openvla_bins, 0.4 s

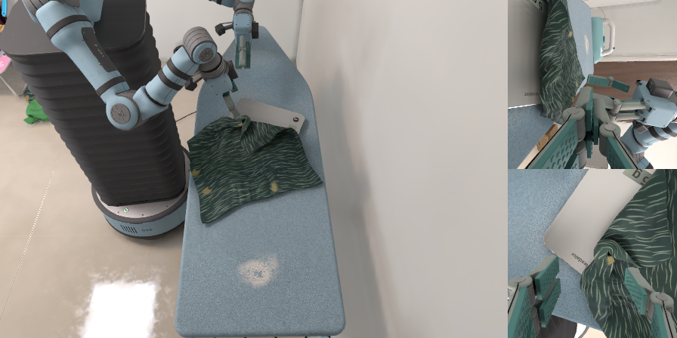R -60 -190 1022, 26 36 90, 25 87 -42, 70. L -33 -309 1072, -1 93 -38, -4 -38 -92, 0. Camera 1735, 1 -57 -82

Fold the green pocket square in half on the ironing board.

128 128 125 129 128 129 148 128 128 128 128 128 128 0
